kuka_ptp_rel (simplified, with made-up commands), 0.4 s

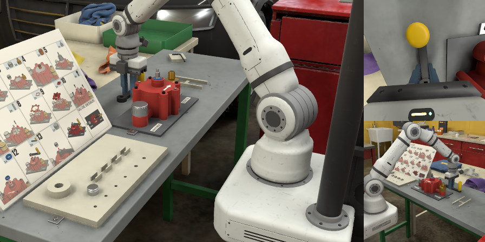R joints 19 34 94 0 51 73, 599 -189 -4, 0 0 -100, -100 3 0, 19. Torso joints 441. Camera -94 989 558, 35 -83 -44, -92 -40 1

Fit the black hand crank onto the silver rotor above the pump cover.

PTP_REL {A1 0.37, A2 -7.43, A3 -0.49, A4 0.10, A5 7.92, A6 -0.93}
GRIP(0.0)
